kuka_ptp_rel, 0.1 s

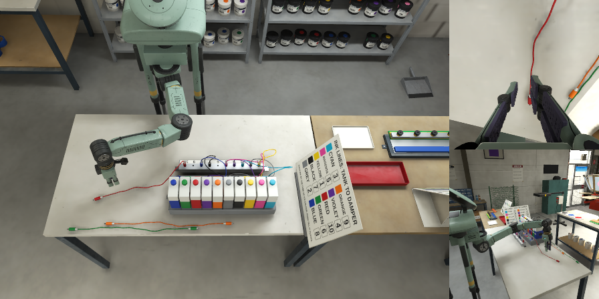R joints -18 99 74 80 -96 -103 7, 764 -231 100, 3 -8 -100, 94 34 0, 24. Torso joints 610. Base. Camera 1401 212 1434, -51 4 -86, 4 100 3

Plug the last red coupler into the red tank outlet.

PTP_REL {A1 0.08, A2 -0.01, A3 0.05, A4 -0.09, A5 0.03, A6 0.01, A7 0.03}
SET_base({forward 9.0, left -13.8, turn_left -0.01})
